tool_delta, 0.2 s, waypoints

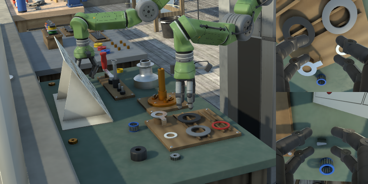R -288 640 2028, 0 100 0, -91 0 -40, 29, tips 18 -23 147, 18 22 147, -18 23 147, -18 -22 147. L 124 576 1451, 0 100 0, -21 0 -98, 42, tips 18 29 147, 18 -29 147, -18 -29 147, -18 29 147. Base. Camera 686, -3 34 94, 100 7 0

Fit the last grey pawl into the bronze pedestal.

R500500506500500500499t500500500i500500500m500500500r500500500 L500500500500500500501t500500500i500500500m500500500r500500500 B500500500
